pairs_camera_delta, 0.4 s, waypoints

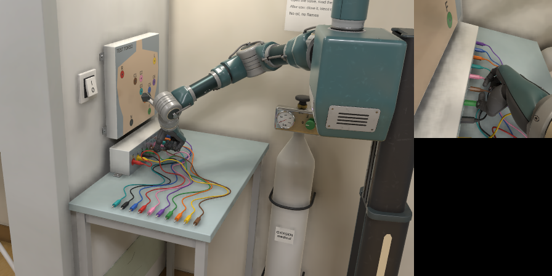R -155 49 1608, -42 83 36, 55 -9 83, 7, tips 17 31 106, 18 63 108, 7 44 69, -10 41 61, -22 40 55. Base. Camera 656, 4 -93 -36

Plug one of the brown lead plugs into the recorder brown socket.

position x=+0 y=+0 z=+0 rotation rx=+0.1 ry=-0.1 rz=+0.1 grip=-4 thumb thumb_x=+0 thumb_y=+3 thumb_z=+0 index index_x=+1 index_y=-4 index_z=+0 middle middle_x=-1 middle_y=-1 middle_z=+5 ring ring_x=+0 ring_y=-1 ring_z=+4 little little_x=+1 little_y=-1 little_z=+4 | base forward=+0 left=+0 turn_left=+0.0
